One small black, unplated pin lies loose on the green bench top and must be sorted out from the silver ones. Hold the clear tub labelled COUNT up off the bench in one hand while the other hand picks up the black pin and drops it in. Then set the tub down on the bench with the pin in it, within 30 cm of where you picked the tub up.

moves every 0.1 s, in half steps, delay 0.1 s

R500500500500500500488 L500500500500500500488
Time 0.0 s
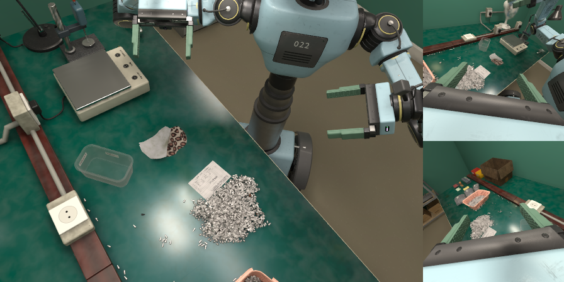C558 R481630390501544410400503501110e444661475 L578643364412544517519501598110e668676380

R491504496500504500500 L493506495
R475510489502510499476 L480516489501498497482
R455520478502518496500 L459532477500496493500
R437528472503526494488 L441544470501494490488
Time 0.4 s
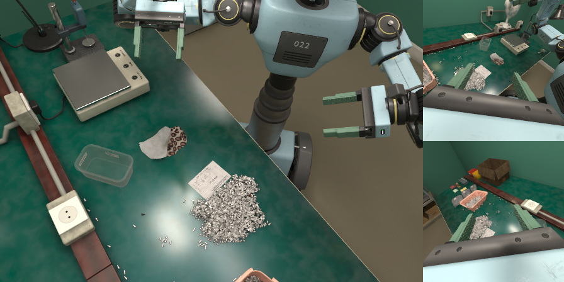C558 R475632388495545411400504508085e444662475 L573647361413546516518500598085e665676379

R436536473503530494500 L430554462502494487500
R441540479503534494487 L426558460502494487487
R451540483503536494500 L423560459502492487500
R460540486503536494488 L423562459502492487488
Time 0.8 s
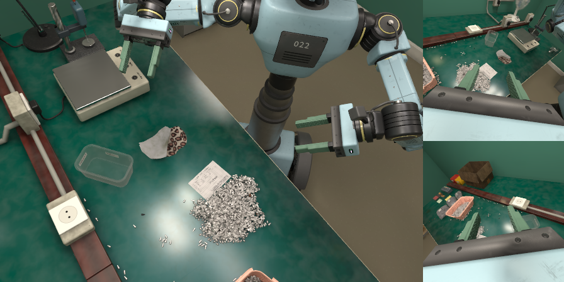C558 R463641382476548415406509532060e444664475 L557659353417554513513497599060e654676376

R466542490505536493500e498468508 L426564460499492487500
R470544492505536493487e499478494 L428568459500492488487
R472542495503536494500 L431572461502494487500
R477542497503536494500 L432576463502494487500
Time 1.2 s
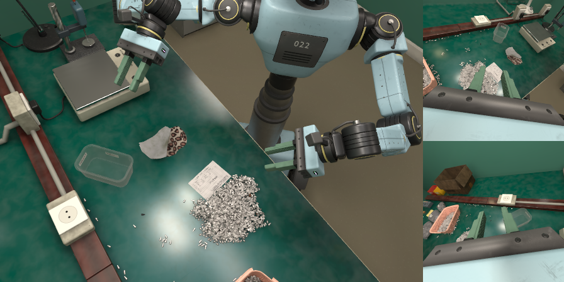C558 R456650381457552426418512556035e444661474 L542674345422562510508495600035e640676375

R479544496505536493500 L439576466501494490500
R479544496506536494500 L448578470500494493500
R480544498506536494500 L459568477499494494500
R481542499505536493500 L472552484500496496500
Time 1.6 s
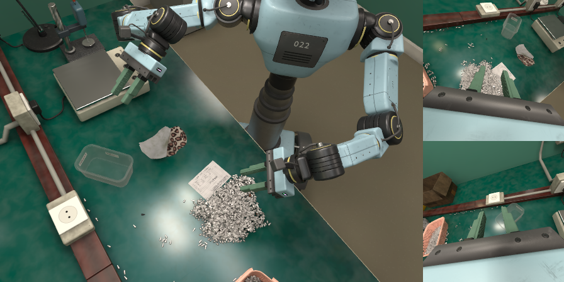C558 R451659380441557442437513577035e446668462 L530690338426566507504494600035e628677377

R481542499503536494500e507512468 L486530492501498497500
R480544498503536494500e506502474 L495512496
R480544498505536493500e504488475
R483548498505536493500e499470482
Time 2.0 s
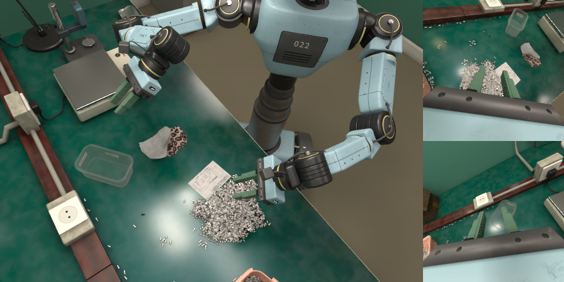C558 R448668380432561459457514589035e447670457 L528694337426567507503494600035e626677377

R481552499505536493500e497462488
R479558500505534493500e498464489
R478564499505534493500e501476486
R477570497503536494500e507490473
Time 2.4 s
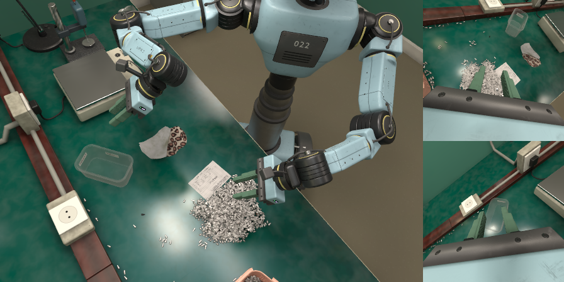C558 R443679379427566480483512598035e447663453 L528693337426567506503494600035e626677377

R479578496503536494500e509506472
R481586495505534493500
R479590496505532493500
R478592494503532494500
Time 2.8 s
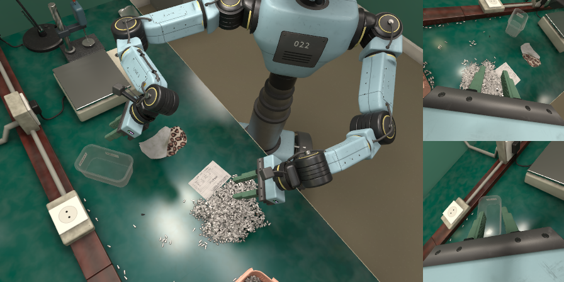C558 R438699378429570504513508599035e450666446 L528693337426567506503494600035e626677377

R481578495504526495500
R488556495502518496500
R495532499501510497500
hold
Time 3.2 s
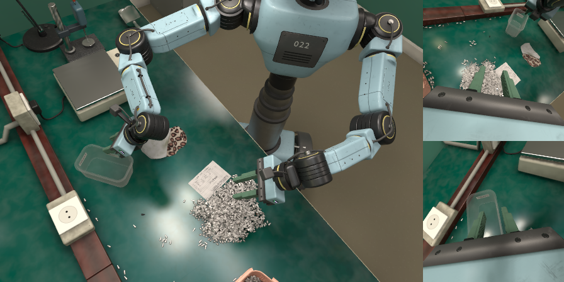C558 R435712378432572516529506596035e453671441 L528694337426567506503494600035e626677377

R500502500
hold
R500500500500500500494
R497510502
R494526506
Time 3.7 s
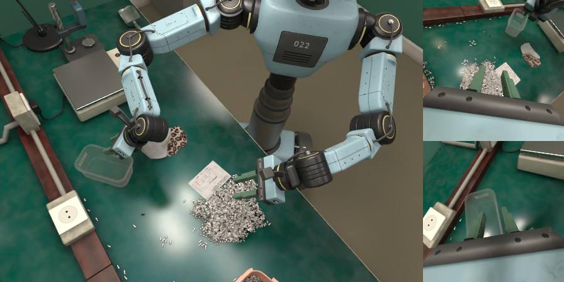C558 R435712378432572516529506596029e453671441 L528693337426567506503494600035e626677377

R492538507
R492540507
R492534507
R494528506498500501500
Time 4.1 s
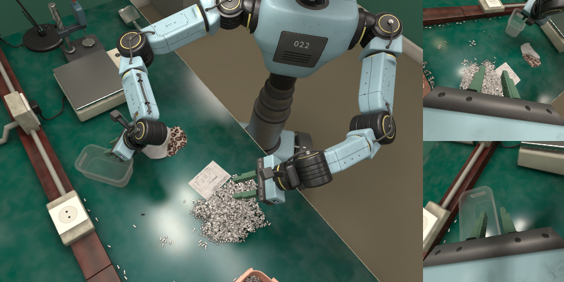C558 R433720379432572516529506596029e453674443 L528694337426567506503494600035e626677377

R496520505
hold
hold
R500500500500500500470
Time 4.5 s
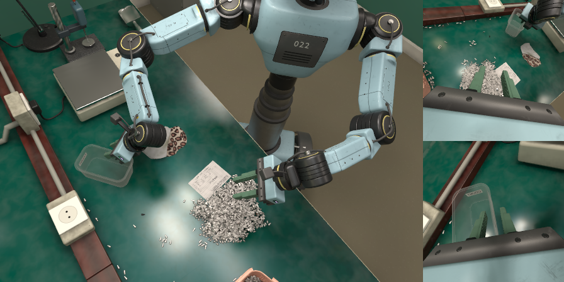C558 R433724380432572516529507596029e452675443 L528694337426567506503494600035e626677377

hold
hold
hold
hold
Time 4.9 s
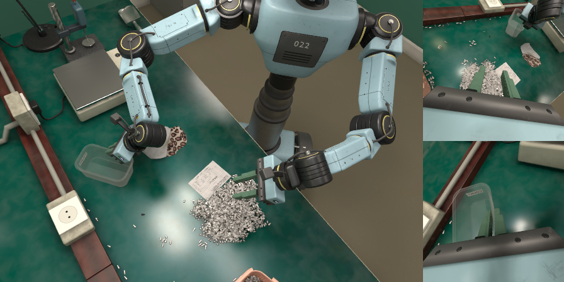C558 R432723380432572516529507596006e452675443 L528694337426567506503494600035e626677377

R504488500
R511470498
R522446494500498500500
R535426489500494500500
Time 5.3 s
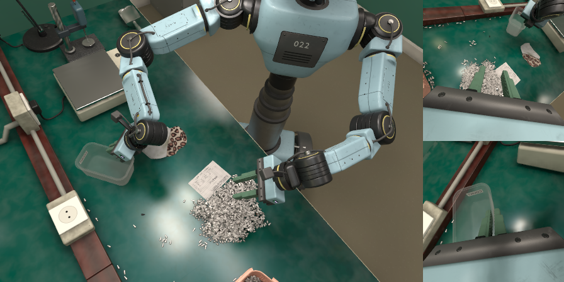C558 R435717379432572515528506596006e452673443 L528694337426567506503494600035e626677377

R548428484500482500500
R556448481500470500500
R556474481500464500500
R553492480500462500500
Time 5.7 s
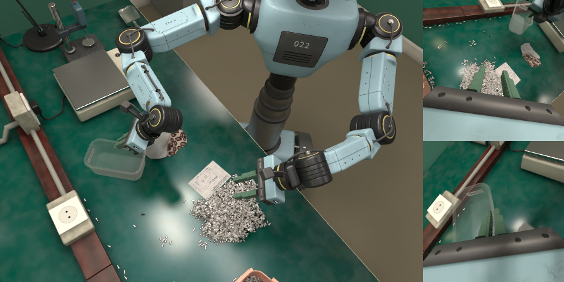C558 R445706376431572504512506599006e452670442 L528693337426567506503494600035e626677377

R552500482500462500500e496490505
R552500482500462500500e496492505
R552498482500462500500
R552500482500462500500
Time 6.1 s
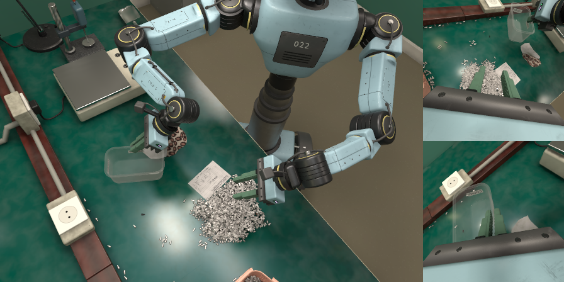C558 R456706372432572484484506598006e452669443 L528694337426567507503494600035e626677377

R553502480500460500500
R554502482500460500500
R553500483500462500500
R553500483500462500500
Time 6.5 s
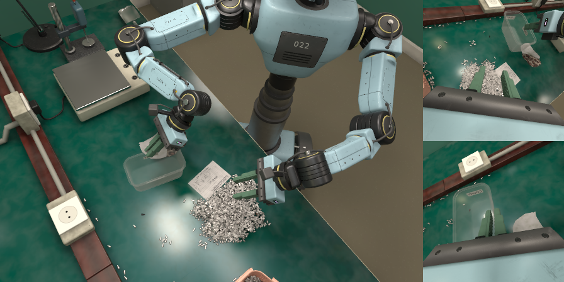C558 R469706368441572463453506588006e451669443 L528693337426567506503494600035e626677377

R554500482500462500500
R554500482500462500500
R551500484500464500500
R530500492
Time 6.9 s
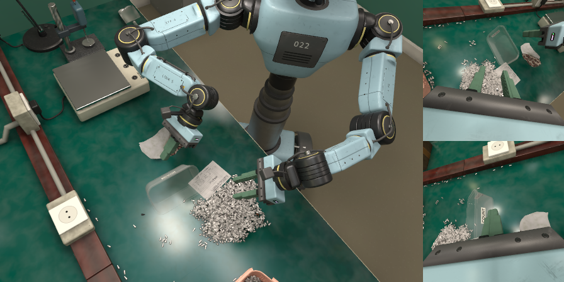C558 R480706364452572450432506573000e451669443 L528693337426567506503494600035e626677377

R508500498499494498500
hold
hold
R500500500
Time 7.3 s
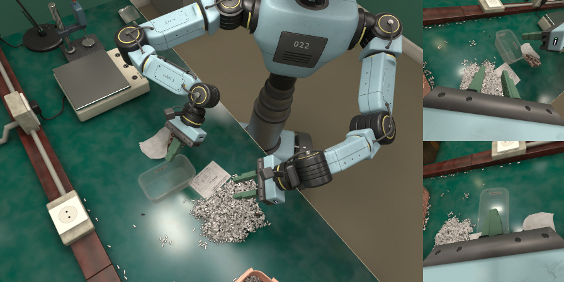C558 R482706364455572446428507569000e451669443 L528693337426567506503494600035e626677377

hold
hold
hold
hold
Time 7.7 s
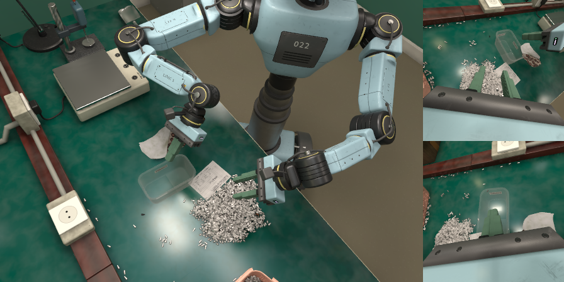C558 R482706364455572447428507569000e451669443 L528694337426567506503494600035e626677377

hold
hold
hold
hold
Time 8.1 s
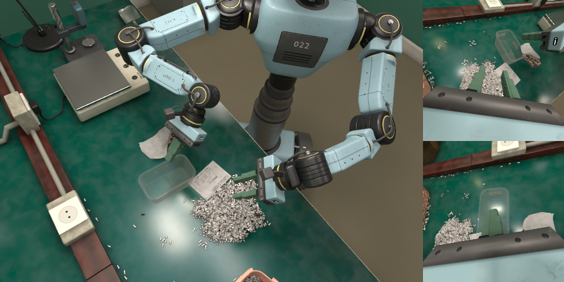C558 R482706364455572447428507569000e451669443 L528694337426567506503494600035e626677377

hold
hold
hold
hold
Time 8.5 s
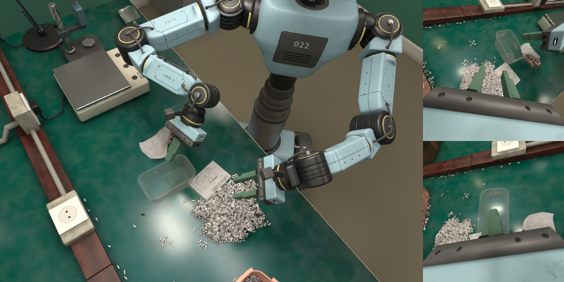C558 R482706364455572447428507569000e451669443 L528694337426567506503494600035e626677377

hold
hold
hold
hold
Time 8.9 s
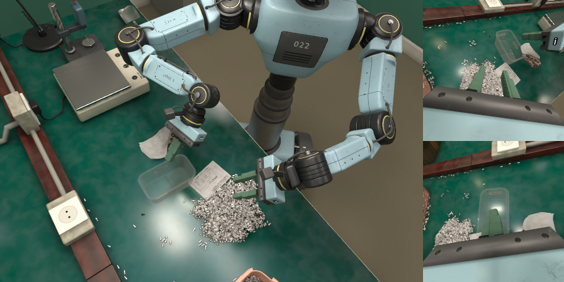C558 R482706364455572447428507569000e451669443 L528693337426567506503494600035e626677377

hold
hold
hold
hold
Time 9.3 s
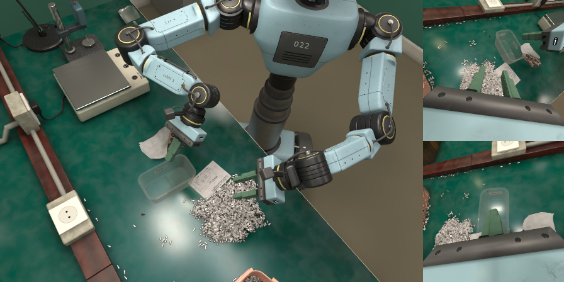C558 R482706364455572447428507569000e451669443 L528694337426567506503494600035e626677377

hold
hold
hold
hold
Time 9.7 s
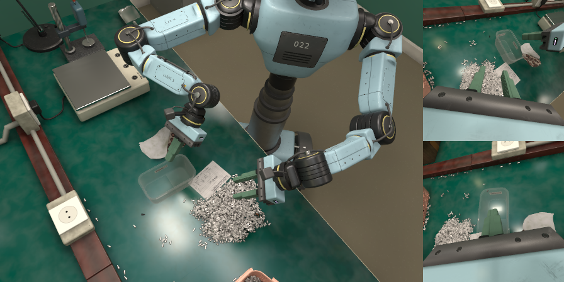C558 R482706364455572447428507569000e451669443 L528694337426567506503494600035e626677377

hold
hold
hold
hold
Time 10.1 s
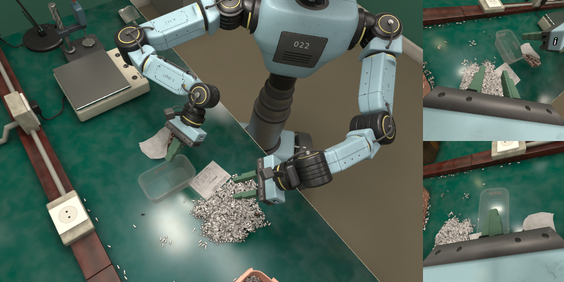C558 R482706364455572447428507569000e451669443 L528694337426567506503494600035e626677377

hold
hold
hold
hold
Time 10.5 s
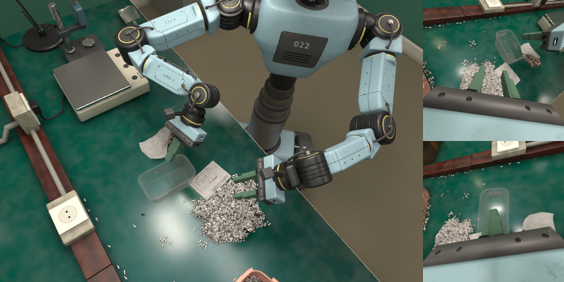C558 R482706364455572447428507569000e451669443 L528694337426567506503494600035e626677377

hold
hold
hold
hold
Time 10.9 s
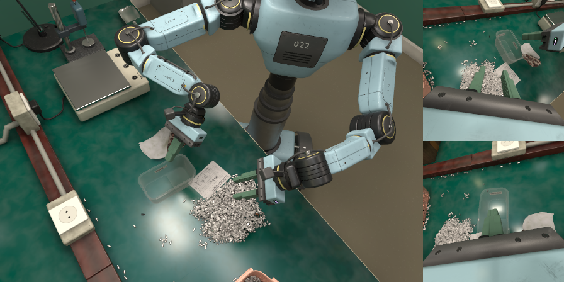C558 R482706364455572447428507569000e451669443 L528694337426567506503494600035e626677377

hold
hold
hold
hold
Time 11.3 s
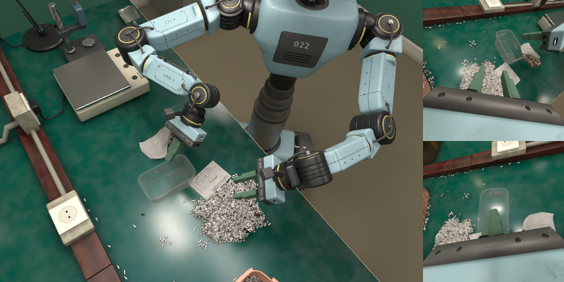C558 R482706364455572447428507569000e451669443 L528694337426567506503494600035e626677377

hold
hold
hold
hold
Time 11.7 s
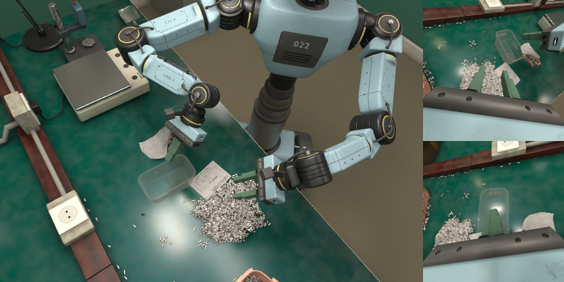C558 R482706364455572447428507569000e451669443 L528694337426567506503494600035e626677377

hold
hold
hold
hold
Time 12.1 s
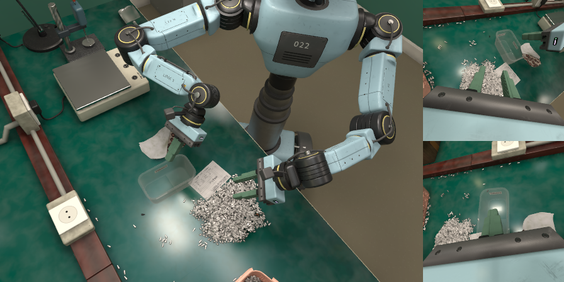C558 R482706364455572447428507569000e451669443 L528694337426567506503494600035e626677377

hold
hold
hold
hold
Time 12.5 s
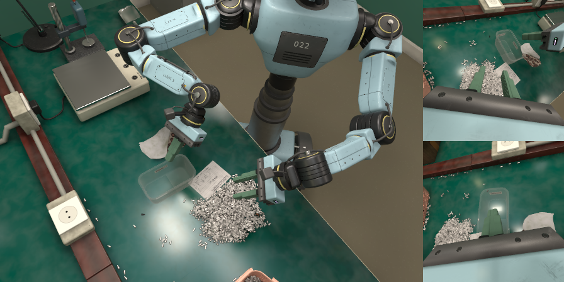C558 R482706364455572447428507569000e451669443 L528694337426567506503494600035e626677377

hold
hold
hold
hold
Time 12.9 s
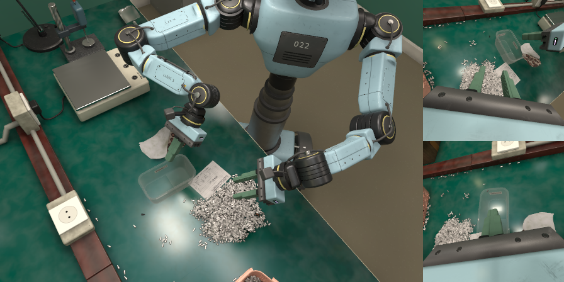C558 R482706364455572447428507569000e451669443 L528694337426567506503494600035e626677377

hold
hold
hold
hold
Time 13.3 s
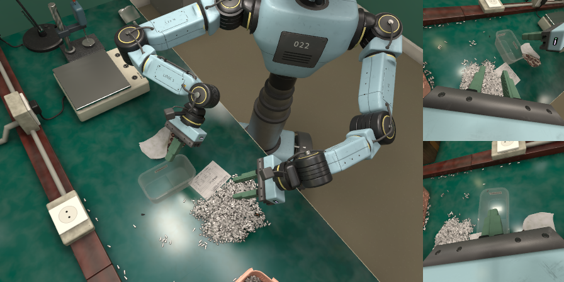C558 R482706364455572447428507569000e451669443 L528694337426567506503494600035e626677377

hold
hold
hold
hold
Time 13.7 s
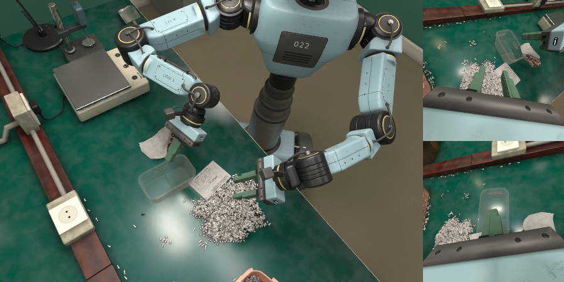C558 R482706364455572447428507569000e451669443 L528694337426567506503494600035e626677377

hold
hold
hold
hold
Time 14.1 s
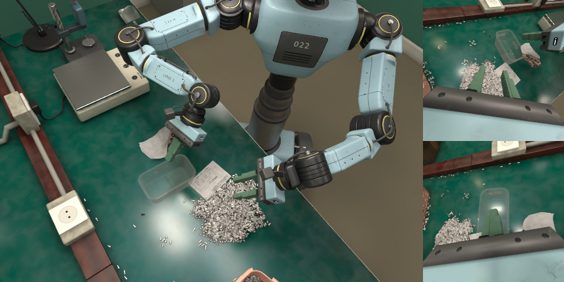C558 R482706364455572447428507569000e451669443 L528694337426567506503494600035e626677377

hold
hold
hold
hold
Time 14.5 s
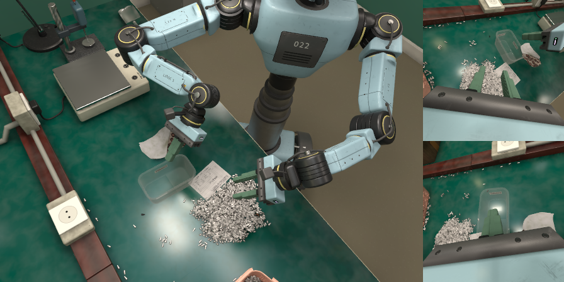C558 R482706364455572447428507569000e451669443 L528694337426567506503494600035e626677377

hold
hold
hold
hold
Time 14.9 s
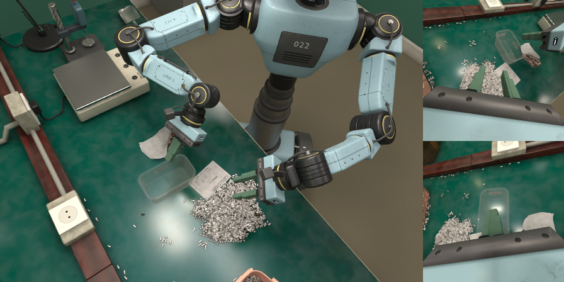C558 R482706364455572447428507569000e451669443 L528694337426567506503494600035e626677377

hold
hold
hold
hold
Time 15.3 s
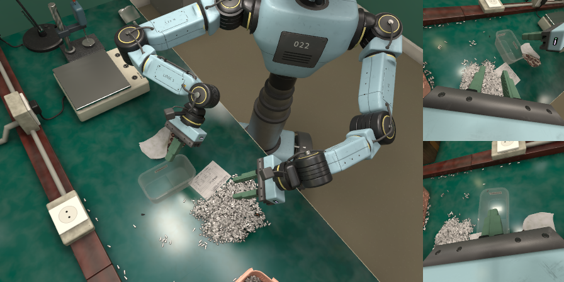C558 R482706364455572447428507569000e451669443 L528694337426567506503494600035e626677377

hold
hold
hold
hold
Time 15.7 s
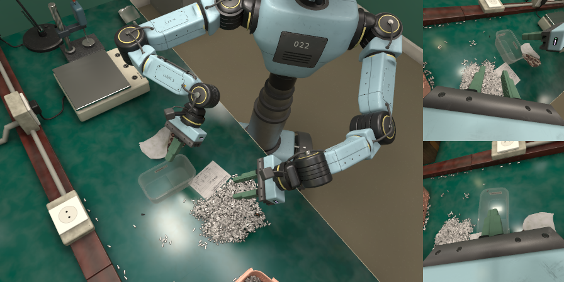C558 R482706364455572447428507569000e451669443 L528694337426567506503494600035e626677377

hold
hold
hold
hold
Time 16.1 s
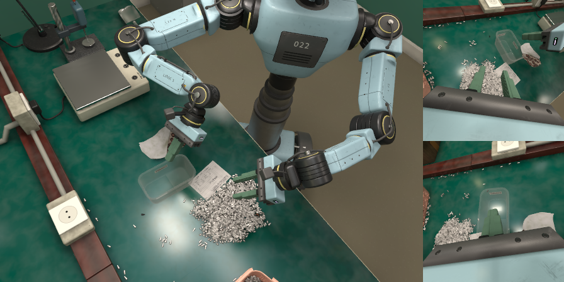C558 R482706364455572447428507569000e451669443 L528694337426567506503494600035e626677377

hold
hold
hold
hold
